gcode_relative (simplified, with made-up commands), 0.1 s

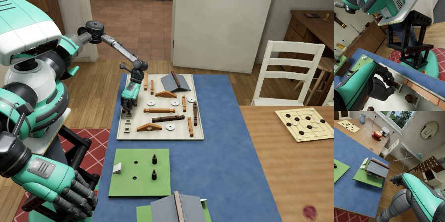R 378 -461 401, 0 0 -100, 100 0 0, 96, tips 15 -12 123, 21 106 124, 4 106 125, -13 107 122, -28 104 102. L 313 262 66, 0 0 -100, 36 93 1, 10, tips 15 -34 124, 24 -60 125, 6 -59 125, -9 -41 60, -21 -40 54. Base. Camera 621 -741 915, -8 76 -64, 99 13 3

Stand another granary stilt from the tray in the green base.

T2 G91 G1 X0.5 Y-1.0 Z0.7 A0.0 B0.0 C0.0 S0.0
T2 M100 (little) -0.2 -0.9 -0.9
